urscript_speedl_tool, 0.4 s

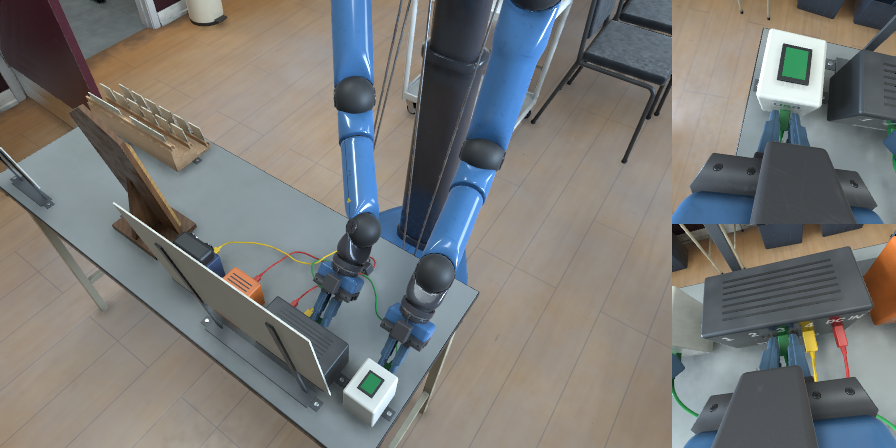R -42 981 540, -42 71 -56, -80 0 60, 16. L 101 982 433, -39 77 -51, -80 0 60, 16. Base. Camera 1035, -1 77 64, 100 1 0

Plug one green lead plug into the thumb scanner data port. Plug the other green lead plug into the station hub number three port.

speedl(in_tool([0.003, -0.002, 0.003, 0.00, 0.00, 0.00]), a=5) # right
rq_move(177) # right
speedl(in_tool([0.004, -0.002, 0.003, 0.00, -0.01, 0.00]), a=5) # left
rq_move(177) # left
set_base([-0.001, 0.000, 0.001])
